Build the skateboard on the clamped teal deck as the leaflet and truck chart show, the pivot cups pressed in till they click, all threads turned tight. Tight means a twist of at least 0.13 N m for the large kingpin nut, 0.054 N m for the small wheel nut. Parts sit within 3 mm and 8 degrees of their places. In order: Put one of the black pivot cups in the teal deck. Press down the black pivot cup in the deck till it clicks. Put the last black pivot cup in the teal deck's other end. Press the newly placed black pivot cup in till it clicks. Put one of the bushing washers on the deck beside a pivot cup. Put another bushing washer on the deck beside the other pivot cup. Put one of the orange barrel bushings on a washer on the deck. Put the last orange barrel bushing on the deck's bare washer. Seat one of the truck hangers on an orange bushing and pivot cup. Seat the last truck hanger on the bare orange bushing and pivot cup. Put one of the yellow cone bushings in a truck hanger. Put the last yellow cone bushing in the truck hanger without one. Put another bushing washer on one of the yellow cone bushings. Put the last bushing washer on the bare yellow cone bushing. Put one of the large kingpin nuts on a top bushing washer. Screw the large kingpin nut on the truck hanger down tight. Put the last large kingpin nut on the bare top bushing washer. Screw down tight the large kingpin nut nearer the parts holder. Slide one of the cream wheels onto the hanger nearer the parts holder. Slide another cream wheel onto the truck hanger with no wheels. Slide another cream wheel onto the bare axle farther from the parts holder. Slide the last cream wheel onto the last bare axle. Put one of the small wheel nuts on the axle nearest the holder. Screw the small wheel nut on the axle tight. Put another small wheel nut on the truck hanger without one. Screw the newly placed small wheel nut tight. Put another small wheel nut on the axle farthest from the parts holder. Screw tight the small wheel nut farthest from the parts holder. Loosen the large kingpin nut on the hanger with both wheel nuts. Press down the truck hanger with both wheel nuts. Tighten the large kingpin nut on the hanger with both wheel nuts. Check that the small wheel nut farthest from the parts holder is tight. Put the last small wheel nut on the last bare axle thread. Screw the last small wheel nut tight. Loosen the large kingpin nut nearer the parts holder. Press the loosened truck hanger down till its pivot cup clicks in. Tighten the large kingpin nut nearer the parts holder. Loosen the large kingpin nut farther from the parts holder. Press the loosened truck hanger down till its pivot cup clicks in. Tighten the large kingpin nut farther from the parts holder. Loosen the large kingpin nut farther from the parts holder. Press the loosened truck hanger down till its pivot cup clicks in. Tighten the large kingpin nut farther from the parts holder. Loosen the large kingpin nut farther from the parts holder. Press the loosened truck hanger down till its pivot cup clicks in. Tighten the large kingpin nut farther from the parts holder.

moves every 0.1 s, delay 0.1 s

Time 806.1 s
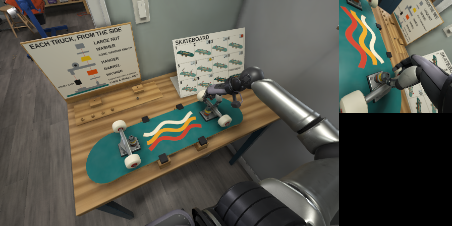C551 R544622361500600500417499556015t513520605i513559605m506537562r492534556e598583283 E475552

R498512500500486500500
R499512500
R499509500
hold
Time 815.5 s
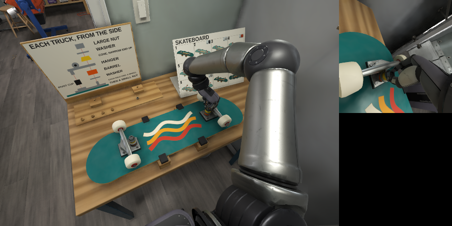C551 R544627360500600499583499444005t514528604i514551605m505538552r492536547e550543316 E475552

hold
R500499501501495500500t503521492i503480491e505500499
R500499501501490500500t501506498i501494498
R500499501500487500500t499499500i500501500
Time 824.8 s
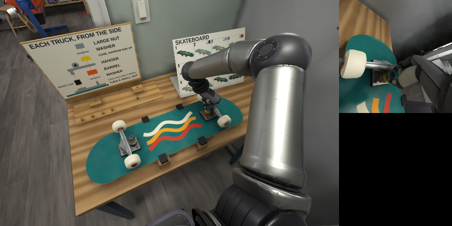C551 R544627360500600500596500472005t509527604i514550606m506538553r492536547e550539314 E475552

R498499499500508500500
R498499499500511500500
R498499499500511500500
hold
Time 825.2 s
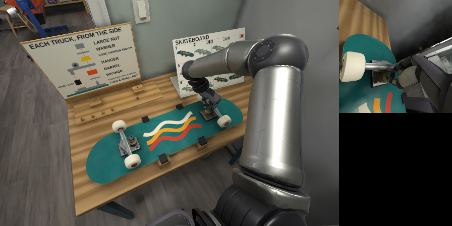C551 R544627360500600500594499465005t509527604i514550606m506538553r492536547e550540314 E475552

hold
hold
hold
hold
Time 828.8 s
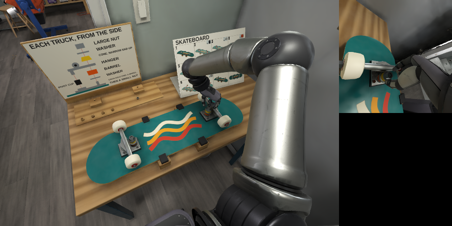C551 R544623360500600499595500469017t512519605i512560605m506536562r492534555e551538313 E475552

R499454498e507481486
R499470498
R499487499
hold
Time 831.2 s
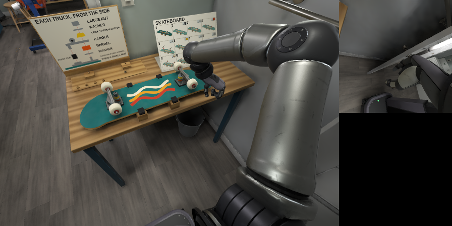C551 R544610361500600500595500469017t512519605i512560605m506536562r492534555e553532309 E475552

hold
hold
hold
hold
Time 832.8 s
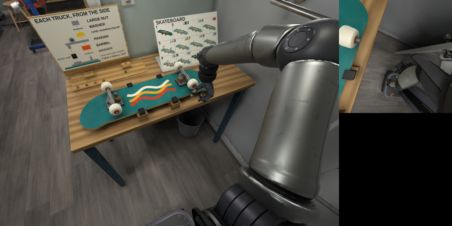C551 R529619369440580505580560492017t512519605i512560605m506536562r492534555e556531307 E475552

R507483547535500519500e509497493
R517480544534503513500e508497493
R522480537530505507500e507497494
R522483528523505503500e505498496
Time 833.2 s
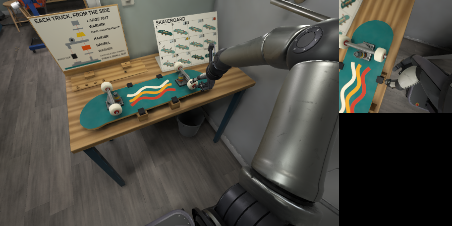C551 R530614385424558531564575519017t512519605i512560605m506536562r492534555e559530305 E475552

R518488518516504500500
R510493509509503499500
hold
hold
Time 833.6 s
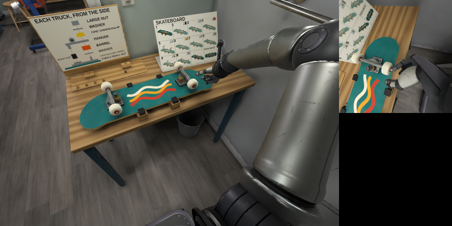C551 R536610392425550543564571529017t512519605i512560605m506536562r492534555e560530304 E475552

hold
hold
R500519499t500503500i500498500
R500540499t501510498i501491498m500500499r500500499
R500558499t501505499i501495499m499500500r499500500
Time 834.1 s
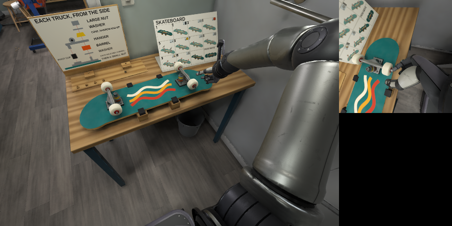C551 R536611392426550544565571529016t512519605i513560605m506536562r492534555e560530304 E475552

R500559500t500499500i500501500r499500500
R499542499m500500501r500500501
R499522499
R499506498
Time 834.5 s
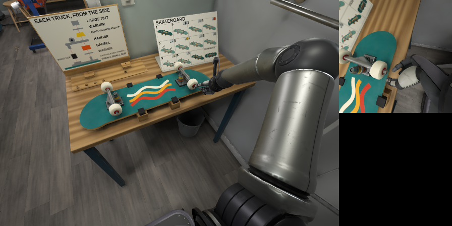C551 R536629392426550544565571529012t513522604i513557605m505536562r491534555e562541310 E475552

hold
hold
hold
R499500499511501493500
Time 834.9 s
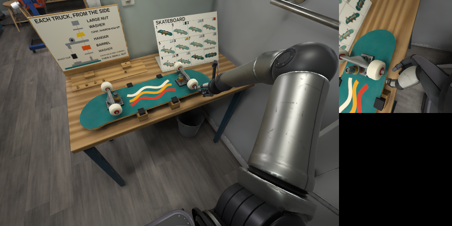C551 R536631392426550544565571529014t512521604i513558605m506536562r492534556e562542311 E475552

R498500499523502486500
R496500498532502480500
R496500498535503478500
R496501498536503478500
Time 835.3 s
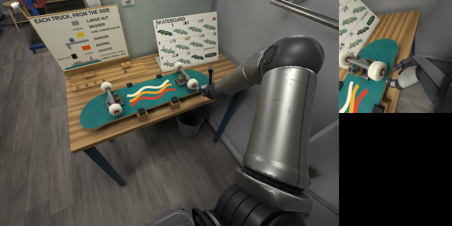C551 R536632393434548558574551543014t512521604i513558605m506536562r492534556e555540313 E475552

R497501499537503478500
R497501499537503477500e456537520
R497501499537503477500
R497502499537503477500
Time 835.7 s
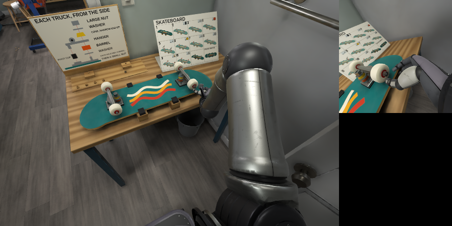C551 R535632393447535577584510553014t512521604i513558605m506536562r492534556e540546319 E475552

R497503499537503478500
R497503500537503478500
R497503500535503479500
R496502504526503485500
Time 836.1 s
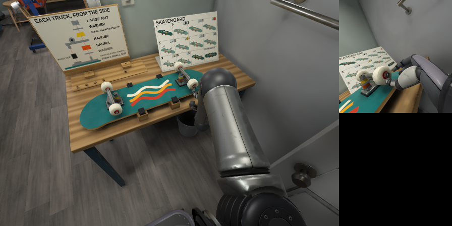C551 R535632394455513589582467546014t512521604i513558605m506536562r492534556e530564323 E475552

R494501507516502491500
hold
R497499503
R499499500501500500500
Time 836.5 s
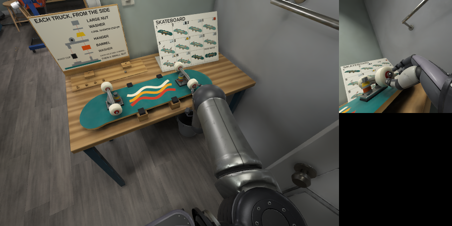C551 R534632396458500591579451537014t512521604i513558605m506536562r492534556e528577323 E475552

hold
hold
hold
R500498500t500505500i500496500
R500497501500500501500
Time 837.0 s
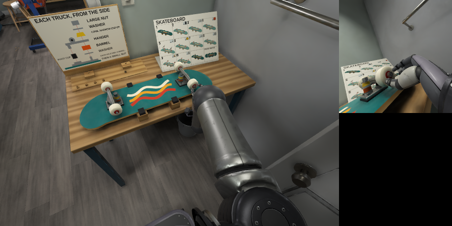C551 R534632396458500591579451537014t512521604i513558605m506536562r492534556e528578323 E475552

R500497501499500501500t500505500
R499498500499500502500t500504500i500496500
R499499499499500502500t500504500i500496500
R499499499499500503500t500504500i500496500
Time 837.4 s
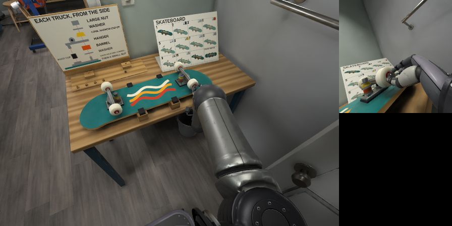C551 R534632397458500591580452537007t513526605i513554605m506536562r492534556e528577323 E475552

R500499500496500510500t500499500i500496500
R500499500492500517500t500499500i500496500
R499499500489500525500t500504499i500497499
R498499499488500527500t501513496i501491496m500500498r500500498e508474500
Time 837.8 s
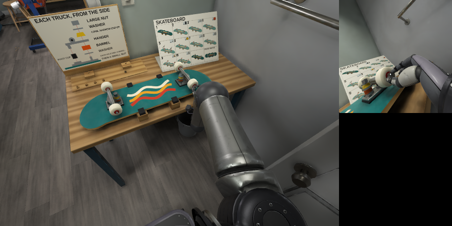C551 R534632397458500591585465539005t512526605i513550605m506536562r492534556e529575324 E475552

R498499499491500521500t503520493i503485493m500500497
Rt503521492i503483492r500500497
Rt505520493i503483493m500500497
Rm500500497r500500498
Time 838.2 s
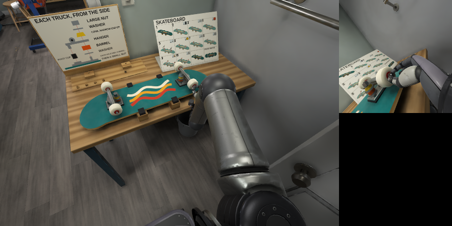C551 R533632397458499591590488542001t510529604i513549604m506537560r492534553e531568324 E475552

Rr500500498
Rm500500497r500500498
hold
R500499500499500501500t507519493m500500497r500500498
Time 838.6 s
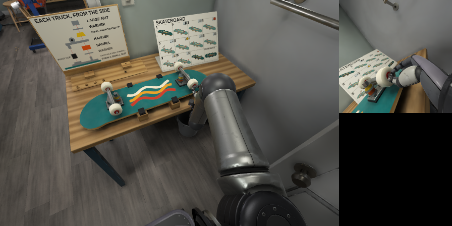C551 R533632397458500591590488542001t510529604i513549605m506537556r492534551e531568324 E475552

R500499500498500503500
R500499500498500505500
R499499499498500505500m500501498r500501498
R499499499498500504500
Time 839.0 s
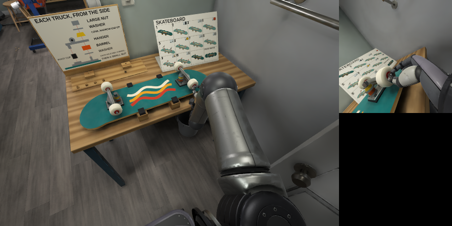C551 R534632397458500591590492542001t510529604i514549605m506537554r492534550e532567324 E475552

hold
hold
Rt508519492i502484493r500501499
hold
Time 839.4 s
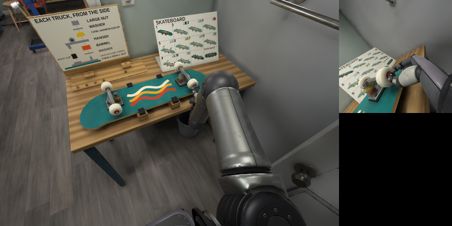C551 R533632397458500591591495542002t510529604i514549605m506538553r492535548e532566324 E475552

hold
hold
hold
Rt506513496i502489496
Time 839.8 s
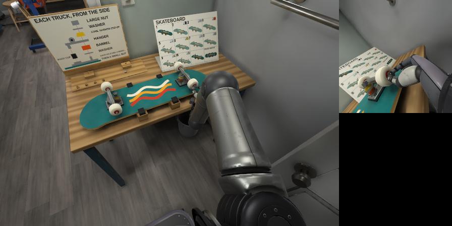C551 R533633397458501591591495542001t512530604i513549605m506538553r492536547e532566323 E475552

Rt505509497i501492497
R500496499501500500500t504506499i501495499
R500496499503500496500t501503499i500498499
R500497498504500492500t500500499i500499500
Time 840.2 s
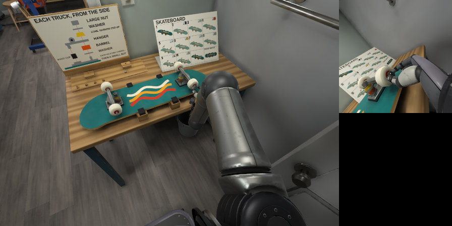C551 R533632397458500591591495542003t512529604i513550605m506538553r492536547e532566323 E475552

R500498498506500488500t501499499i500501499
R500498498506500487500t502498500i500502500
R500499498506500487500t502497500i500504500
R500499497505500488500t501495500i500506500m500500502r500499503
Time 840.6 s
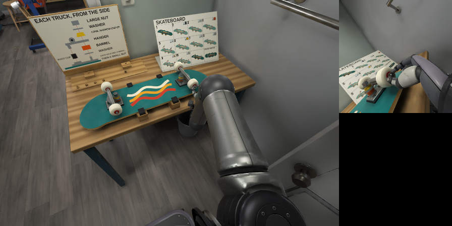C551 R534632397458500591589481541007t512526604i513552605m506538553r492536547e531569324 E475552

R500500497504500492500t501495500i500504500m500499506r500499504
Rm500499507r500500505
Rt500498501m500499506r500499505
Ri500501501m499500505r500499504
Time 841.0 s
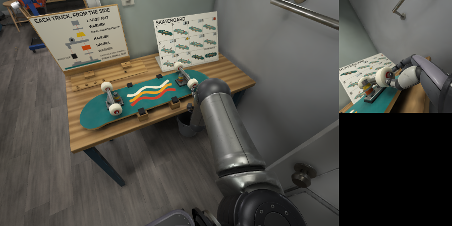C551 R534632396458500591587471540013t513521604i513557605m506537558r492535551e529572324 E475552

Rm500500503r500499503
hold
R500498498503500494500m500500501
R501498497508500481500
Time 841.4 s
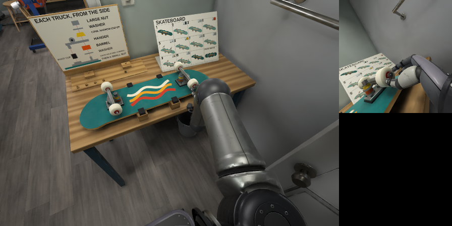C551 R534632396458500591587471540014t513520605i513558606m506536562r492534555e529572324 E475552

R502498495514500468500
R502499493518500460500
R502499492517500464500
R500499494511500477500
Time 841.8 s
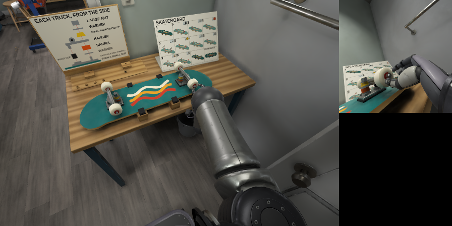C551 R535632395458500591571437533014t513520605i513558606m505536562r492534555e527579323 E475552

hold
hold
R500498499501500499500
hold
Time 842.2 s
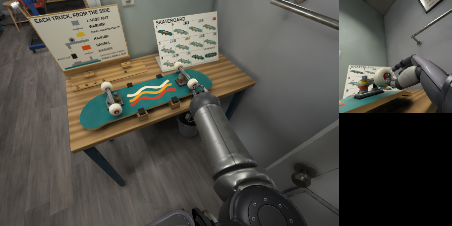C551 R535632394458500591561426528014t513520605i513558606m505536562r492534555e526584322 E475552

R500498498
R502495494
R504490490
R504478488
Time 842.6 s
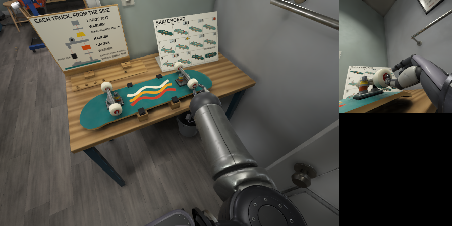C551 R535631393458500591561426528014t513520605i513558606m505536562r492534555e526584322 E475552

R504466490
R502451493
R501442496
R500436498e493441494
